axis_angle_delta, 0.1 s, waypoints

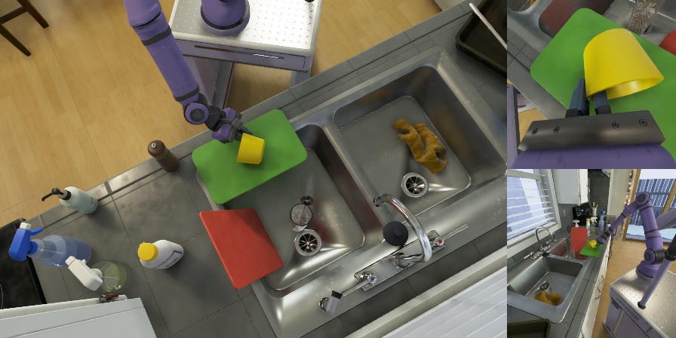R 749 115 251, 10 76 -64, 99 -12 2, 12. Camera 1155 278 1399, -26 -10 -96, -18 98 -5

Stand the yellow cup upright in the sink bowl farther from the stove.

position: 0.0 0.0 3.5; rotation: -0.27 0.49 -0.83 0.4; gripper: 1.0
